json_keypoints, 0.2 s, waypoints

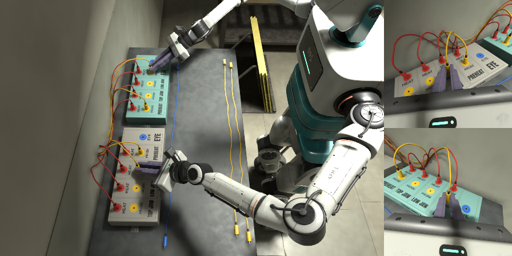R 678 -239 82, 78 32 -54, 39 -92 0, 12. L 671 245 83, 78 -31 -54, -37 -93 0, 12. Base. Camera 490 661 971, 1 -55 -83, -100 -3 1
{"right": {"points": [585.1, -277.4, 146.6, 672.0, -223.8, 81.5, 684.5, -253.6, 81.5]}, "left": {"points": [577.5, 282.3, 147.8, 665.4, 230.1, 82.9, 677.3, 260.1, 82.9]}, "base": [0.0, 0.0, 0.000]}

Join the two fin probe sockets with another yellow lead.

{"right": {"points": [585.6, -277.7, 123.8, 672.5, -230.6, 55.1, 680.3, -249.1, 55.2]}, "left": {"points": [577.0, 283.3, 123.4, 665.8, 237.6, 56.1, 673.1, 256.2, 56.1]}, "base": [-0.7, 0.0, 0.000]}
